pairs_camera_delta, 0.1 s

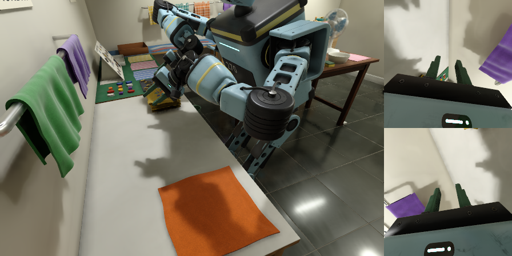R -151 -241 929, -77 59 26, 64 64 43, 37. L -154 -112 743, -76 44 48, -64 -64 -43, 36. Base. Camera 1349, -5 -82 -56

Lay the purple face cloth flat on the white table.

R: position x=-13 y=-2 z=-5 rotation rx=+0.4 ry=-6.1 rz=+3.5 | L: position x=+3 y=+0 z=-9 rotation rx=-1.1 ry=-7.0 rz=+2.4 | base forward=+0 left=+0 turn_left=+0.0
